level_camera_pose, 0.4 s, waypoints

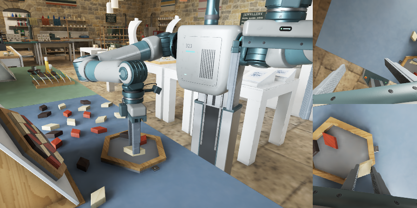R -68 377 626, 0 100 0, 36 0 -93, 38. L 227 143 400, 0 100 0, -95 0 31, 128. Base. Camera 458, 1 33 94, 100 -2 0
R483594406500600500536500407038 L557536350500600500405500531128 B500500500

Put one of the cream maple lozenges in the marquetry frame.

R469595415500600500494500400035
